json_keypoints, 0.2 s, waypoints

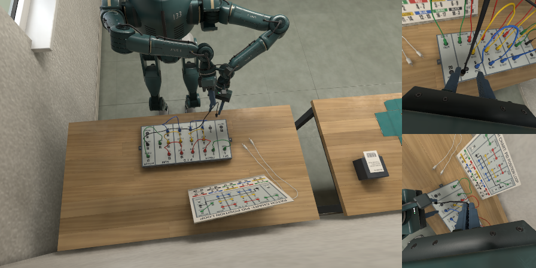R 495 179 363, 61 15 -78, 78 -26 57, 3. L 448 213 171, 58 -26 -77, -42 -91 -1, 38. Base. Camera 948 41 1243, -33 8 -94, 11 99 4
{"right": {"points": [422.1, 161.9, 456.6, 486.4, 182.4, 356.7, 504.6, 176.4, 369.8]}, "left": {"points": [377.7, 244.4, 263.1, 435.6, 186.7, 170.6, 459.7, 239.0, 170.9]}, "base": [0.0, 0.0, 0.000]}

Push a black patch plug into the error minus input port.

{"right": {"points": [421.9, 160.6, 431.6, 485.1, 181.7, 330.9, 505.6, 175.0, 345.8]}, "left": {"points": [377.3, 244.0, 263.4, 435.4, 186.5, 171.0, 459.3, 238.8, 171.4]}, "base": [0.0, 0.1, 0.000]}
